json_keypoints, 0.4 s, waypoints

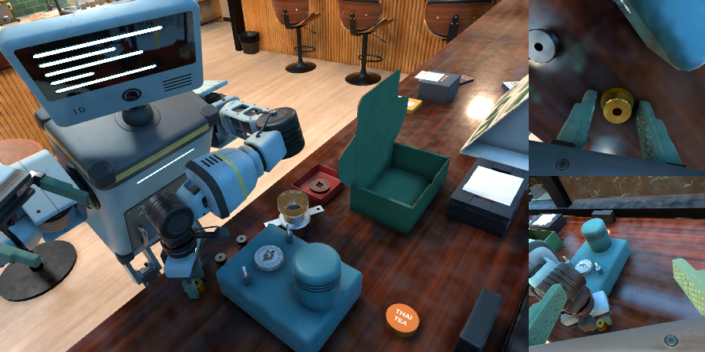R 344 -283 322, 77 48 -42, 51 -86 -7, 110. L 363 -125 19, 0 0 -100, 61 -79 1, 42. Base. Camera 846 -325 650, -58 55 -60, 74 66 -12
{"right": {"points": [252.2, -341.0, 372.8, 311.1, -227.0, 326.4, 377.1, -338.7, 317.9]}, "left": {"points": [362.5, -124.6, 138.8, 381.6, -149.5, 18.9, 344.3, -100.6, 18.6]}, "base": [0.0, 0.0, 0.000]}

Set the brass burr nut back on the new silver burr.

{"right": {"points": [252.2, -341.1, 372.8, 311.1, -227.1, 326.3, 377.2, -338.7, 317.9]}, "left": {"points": [362.4, -124.3, 138.9, 375.0, -140.8, 19.1, 351.2, -109.2, 18.8]}, "base": [0.2, -0.3, 0.000]}
